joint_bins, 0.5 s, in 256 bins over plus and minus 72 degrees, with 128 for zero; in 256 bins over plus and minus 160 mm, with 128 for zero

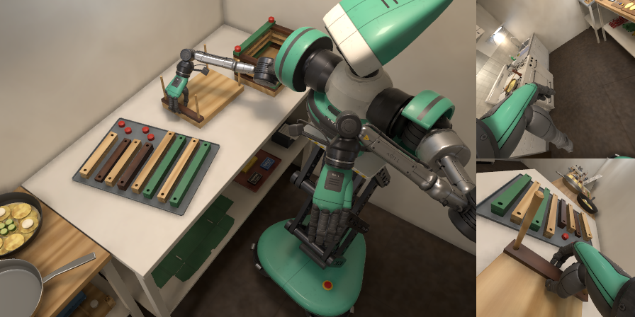R joints -20 37 62 72 71 -83 -70, 201 -669 53, 0 3 -100, 98 18 1, 31, tips 16 23 124, 24 69 125, 7 69 125, -10 43 56, -21 38 56. L joints 107 53 -71 121 75 -115 87, 409 198 450, 0 1 -100, -87 -50 0, 96, tips 15 12 123, 21 -106 124, 4 -106 125, -13 -107 122, -28 -104 102. Torso joints 387. Base. Camera 851 445 1244, -41 -48 -77, -74 67 -3

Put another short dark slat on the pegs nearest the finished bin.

127 128 129 132 128 127 131 112 128 126 128 128 130 128 128 131 128 128 127 133 128 128 130 128 128 128 128 128 128 128 255 128 128 128 128 128 128 128 128 128 128 128 128 128 128 128 128 128 128 128
